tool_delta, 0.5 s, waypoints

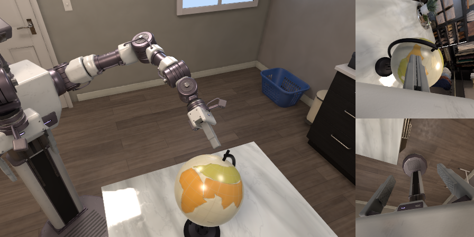R -379 488 412, 0 100 0, -61 0 -79, 104. L 127 546 510, 41 44 -80, -46 -66 -60, 0. Camera 878, 0 64 77, 100 0 0

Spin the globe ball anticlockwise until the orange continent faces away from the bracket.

R500500500500500500500 L480528508500500500500
